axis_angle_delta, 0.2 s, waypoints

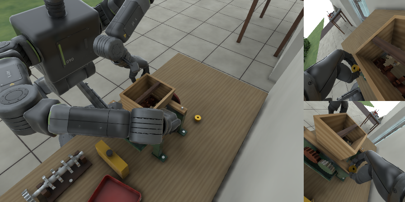R 615 -74 934, -1 1 -100, -14 99 1, 17, tips 16 31 124, 26 63 126, 6 62 125, -10 40 60, -21 40 54. L 404 70 933, 0 0 -100, -14 -99 0, 19, tips 16 -30 124, 23 -64 125, 6 -64 125, -10 -40 59, -21 -39 54. Base. Camera 781 -343 1455, -39 53 -76, 78 62 3

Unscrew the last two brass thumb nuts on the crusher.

right position: -0.1 0.1 0.1; rotation: -0.05 0.01 1.00 5.6; gripper: 0.2; thumb: 0.4 3.5 -1.6; index: -0.5 -2.1 -0.8; middle: -0.1 -1.7 -0.8; ring: 0.0 0.0 -0.2; little: 0.0 0.0 -0.2
left position: 0.0 0.1 0.1; rotation: 0.03 -0.06 1.00 7.6; gripper: 0.3; thumb: 0.3 -3.5 -1.7; index: -0.2 1.6 -0.6; middle: 0.0 1.7 -0.8; ring: 0.0 -0.1 -0.2; little: 0.0 -0.1 -0.1
base: 0.0 0.0 0.0
